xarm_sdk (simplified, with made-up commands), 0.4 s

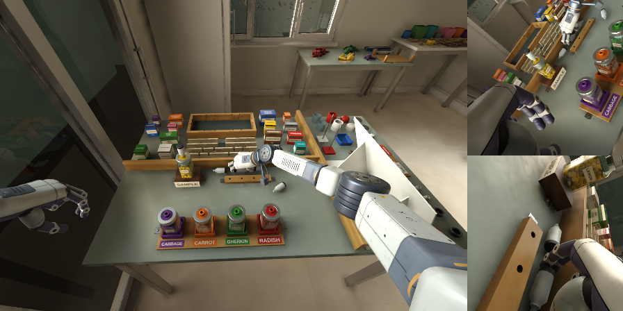R 695 -63 18, 41 -3 -91, 12 99 2, 61, tips 15 9 125, 24 84 126, 6 84 125, -10 40 62, -21 39 56. L 330 349 303, 0 0 -100, -87 50 0, 26, tips 15 -26 124, 23 -67 125, 6 -67 125, -10 -40 66, -21 -39 60. Base. Camera 130 -3 699, 70 -3 -72, -4 -100 0
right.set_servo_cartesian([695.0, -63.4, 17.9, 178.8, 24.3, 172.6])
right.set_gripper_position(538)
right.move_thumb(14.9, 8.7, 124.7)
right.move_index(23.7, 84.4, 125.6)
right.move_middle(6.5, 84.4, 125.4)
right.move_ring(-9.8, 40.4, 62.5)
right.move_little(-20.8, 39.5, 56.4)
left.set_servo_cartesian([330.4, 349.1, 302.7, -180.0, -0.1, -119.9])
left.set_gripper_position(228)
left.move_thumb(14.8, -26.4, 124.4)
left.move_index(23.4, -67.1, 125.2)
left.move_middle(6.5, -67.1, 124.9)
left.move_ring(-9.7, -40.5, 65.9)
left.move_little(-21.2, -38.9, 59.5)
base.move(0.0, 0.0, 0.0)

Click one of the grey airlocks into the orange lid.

right.set_servo_cartesian([689.9, -65.6, 54.4, 178.4, 23.7, 171.9])
right.set_gripper_position(404)
right.move_thumb(15.9, 20.3, 123.7)
right.move_index(23.5, 78.7, 124.7)
right.move_middle(6.5, 77.4, 124.5)
right.move_ring(-9.8, 40.5, 58.3)
right.move_little(-20.8, 40.0, 53.4)
left.set_servo_cartesian([360.9, 320.9, 293.0, -178.1, -7.3, -121.2])
left.set_gripper_position(401)
left.move_thumb(14.8, -16.4, 124.4)
left.move_index(23.4, -77.2, 125.1)
left.move_middle(6.5, -77.1, 124.9)
left.move_ring(-9.7, -40.6, 65.9)
left.move_little(-21.4, -39.3, 59.2)
base.move(0.0, 0.1, 0.0)
